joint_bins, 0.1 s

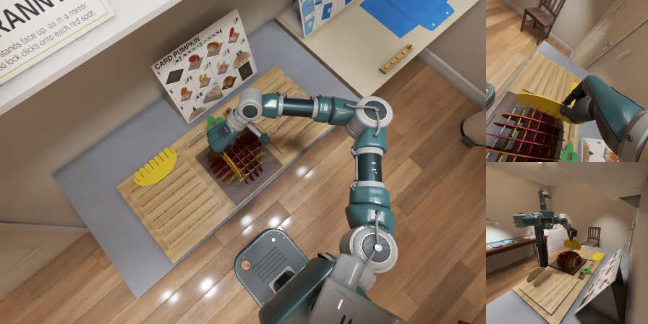R joints 84 54 -87 98 115 -59 -47, 520 -102 248, 0 7 -100, 13 99 7, 0, tips 15 38 125, 17 51 126, 6 44 67, -10 41 60, -22 41 54. Torso joints 766. Base. Camera 272 34 1082, 20 -19 -96, -65 -76 1

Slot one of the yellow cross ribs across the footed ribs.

127 128 125 128 128 131 125 0 128 128 128 128 128 128 128 128 128 128 128 128 128 128 128 130 128 128 128
